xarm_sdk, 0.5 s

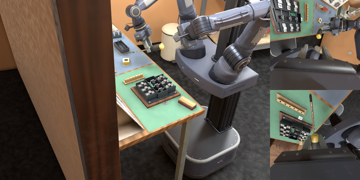R 403 -106 1031, -26 36 -90, -81 -59 0, 26. L 360 77 1157, 0 -71 -71, 0 -71 71, 50. Base. Camera 1146 1091 1915, -36 -67 -64, -88 48 0
right.set_servo_cartesian([403.0, -106.2, 1031.4, -179.9, 26.4, -53.8])
right.set_gripper_position(204)
left.set_servo_cartesian([360.3, 76.8, 1157.3, 135.0, 0.0, -0.3])
left.set_gripper_position(387)
base.move(0.0, 0.0, 0.0)

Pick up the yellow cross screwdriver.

right.set_servo_cartesian([383.2, -59.5, 1052.4, -179.9, 36.1, -72.8])
right.set_gripper_position(0)
left.set_servo_cartesian([360.3, 76.1, 1157.2, 134.8, -0.1, -0.3])
